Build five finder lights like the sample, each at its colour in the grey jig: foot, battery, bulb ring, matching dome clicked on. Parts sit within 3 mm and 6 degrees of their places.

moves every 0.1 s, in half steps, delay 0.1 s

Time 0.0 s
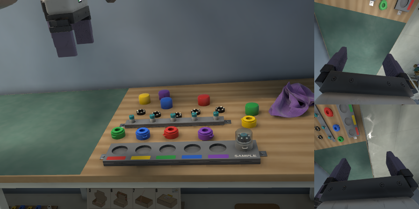C524 R453541422500600500486500401094e432503343 L426546499500600500486500401094e385508570

hold
R500506500 L500506500
R500520500e500518500 L500520500e500518500
R500536500e500536500 L500536500e500536500
R500548500e500548500 L500548500e500546500
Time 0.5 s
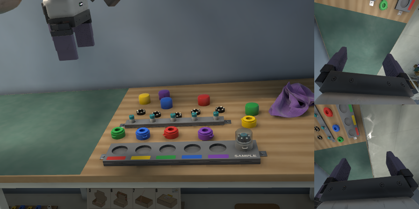C524 R453545422500600500486500401094e432507343 L426550499500600500486500401094e385512570

R500550500e500548500 L500550500e498546500
R500548500e500546500 L500548500e498544500
R500538500e500538500 L500538500e500540500
R500522500e502528500 L500522500e502532500
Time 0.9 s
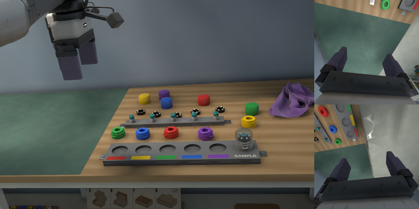C524 R453555422500600500486500401094e432517343 L426560499500600500486500401094e385521570

hold
hold
hold
hold
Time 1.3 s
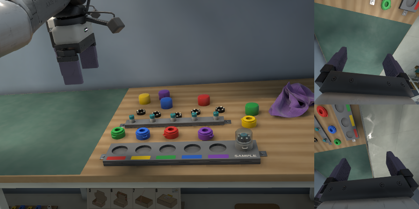C524 R453555422500600500486500401094e432518344 L426560499500600500486500401094e385523570

hold
B503500495
B511500482
B522500465
B533501449
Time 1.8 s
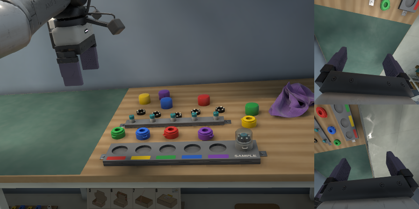C524 R455556418500600500482500402094e432518338 L430561497500600500482500402094e397523567

B539502439
B540504436
B536505442
B528505454
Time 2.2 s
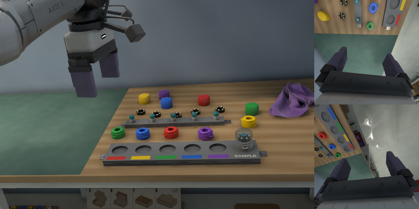C524 R467555399500600500468500405094e432518326 L455560480500600500468500405094e428523557

B518504470
hold
hold
hold
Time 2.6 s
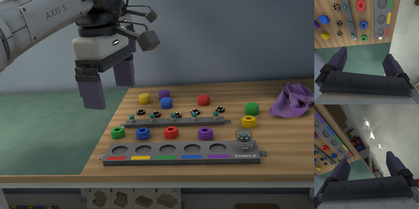C524 R473555387500600500459500409094e431518318 L469560469500600500459500409094e449523548

hold
hold
hold
hold
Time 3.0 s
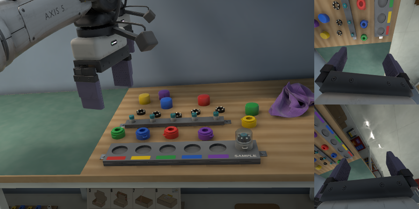C524 R473555388500600500459500409094e431518318 L468560470500600500459500409094e448523548

L504520500500504500460
L508542502500510500500
L512570503500516500500
L516590503500520500500
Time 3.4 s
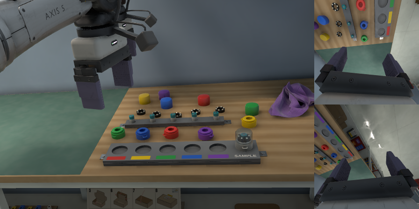C524 R473555388500600500459500409094e431518318 L469566470500600500455500411088e447525548

L518602503500522500500
L518602503500522500500
L518602503500522500500
L518604503500522498500
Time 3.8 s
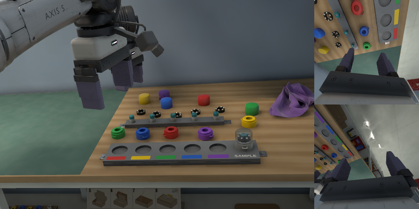C524 R473555388500600500459500409094e431518318 L472585471499600500443500418056e445532547

L516604503500522498500
L512600505500522500500
L510586503500518500500
L506566500500512498500
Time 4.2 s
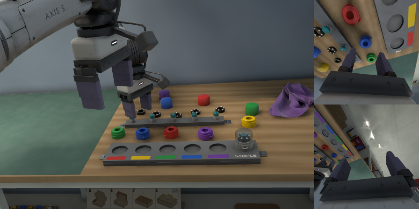C524 R473555388500600500459500409094e431518318 L475607471499600500430500428054e442543543

L502544500500506498500
L500526502
hold
L500502500
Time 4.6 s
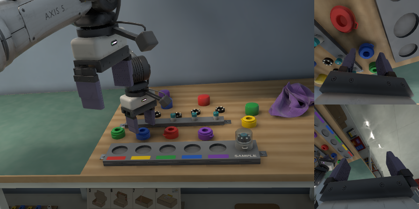C524 R473555388500600500459500409094e431518318 L476618472500600501426500433054e441548541

hold
hold
L498514500500502500500
L496526502
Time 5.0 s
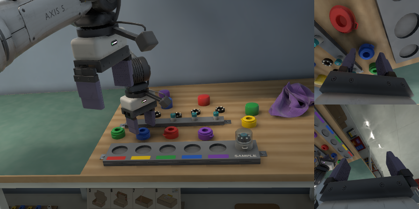C524 R473555388500600500459500409094e431518318 L476619472500600501426500433054e441549541

L496526502
L500518502
hold
L500502500
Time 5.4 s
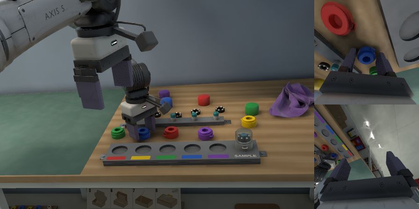C524 R473555388500600500459500409094e431518318 L476623472500600501426500433054e440550540

hold
hold
L500500500500500500485
hold
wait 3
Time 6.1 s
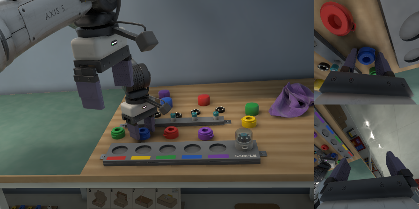C524 R473555388500600500459500409094e431518318 L476623472500600501426500433044e440550540

hold
L502496500500502500500
L506482494500506500500
L515466487500510500500
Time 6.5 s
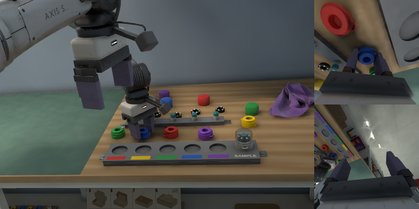C524 R473555388500600500459500409094e431518318 L476622472500600501425500434043e440550540

L534456470500516500500
L555456455500522500500
L565464444500524500500
L570472438500524500500
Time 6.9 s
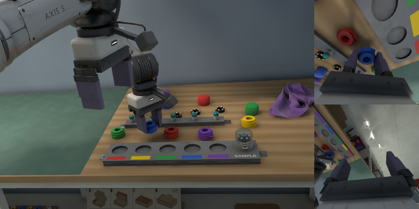C524 R473555388500600500459500409094e431518318 L484614465500600500417500444043e445551536

L572484438500524500500
L574490438500526500500
L574496436500524500500
L570500438500524500500
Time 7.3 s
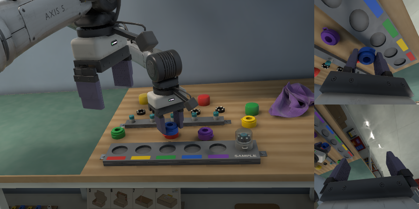C524 R473555388500600500459500409094e431518318 L499610452500600501408500460043e455556522

L559506447500520498500
L546510460500514498500
L525516479498508498500
L508516492
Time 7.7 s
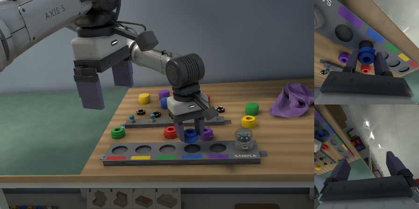C524 R473555388500600500459500409094e431518318 L511612441500600501404500472043e463559508

L500512502500500500500
hold
hold
hold
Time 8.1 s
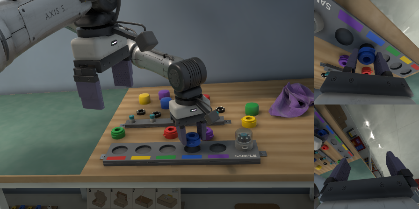C524 R473555388500600500459500409094e431518318 L511614441500600500404500473043e463560507

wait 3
L498514502
L496526504
L496528502
L500522500
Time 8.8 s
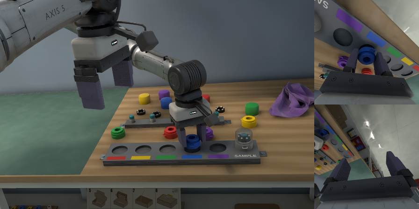C524 R473555388500600500459500409094e431518318 L511617442500600500404500473043e463561507

L502516500
L500510500
L498506500
L500502500
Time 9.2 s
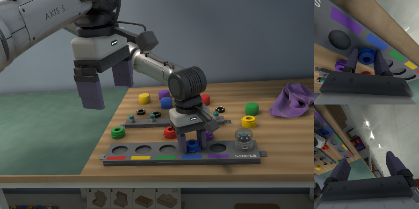C524 R473555388500600500459500409094e431518318 L511620442500600500404500473043e462562506

hold
hold
L500500500500500500511
hold
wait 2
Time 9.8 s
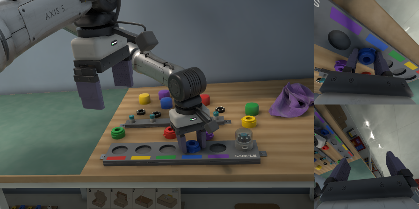C524 R473555388500600500459500409094e431518318 L511620442500600500404500473043e462562506

hold
hold
L500490500
L500472500
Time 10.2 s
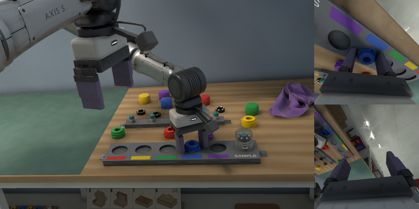C524 R473555388500600500459500409094e431518318 L511620442500600500404500473054e462562506

L511464517500496500500
L528470544500488500500
L540484566500482500500
L544494577500480500500
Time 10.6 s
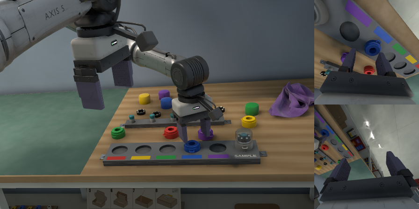C524 R473555388500600500459500409094e431518318 L514614447500600500405500468054e463559509

L540504570500482500500
L533514558500486500500
L522520537500492500500
L511520517500496500500
